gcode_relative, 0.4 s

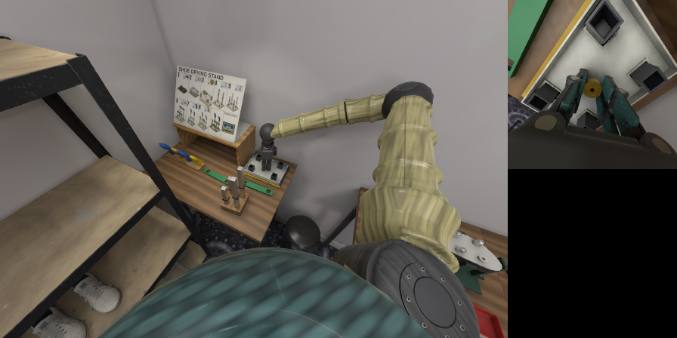R 693 -371 46, 0 -1 -100, 90 -43 0, 27. Base. Head -25 48. Camera 122 -34 754, 61 -28 -74, -41 -91 0

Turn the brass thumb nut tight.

G91 G1 X0.1 Y-0.6 Z-0.2 A-0.1 B-0.5 C-43.6 S22.2
